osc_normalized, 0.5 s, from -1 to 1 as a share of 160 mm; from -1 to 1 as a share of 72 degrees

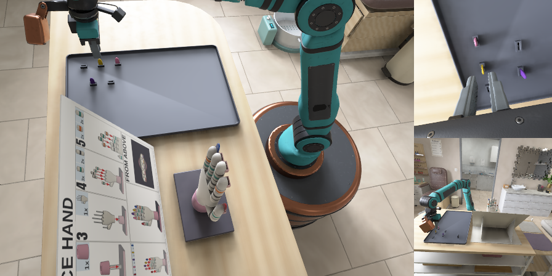R 802 -258 68, 0 1 -100, 4 100 1, 18. Camera 723 382 692, -23 -42 -88, -96 26 12

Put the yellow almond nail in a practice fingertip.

[-0.003, 0.000, -0.198, -0.009, -0.001, 0.000, 0.67]
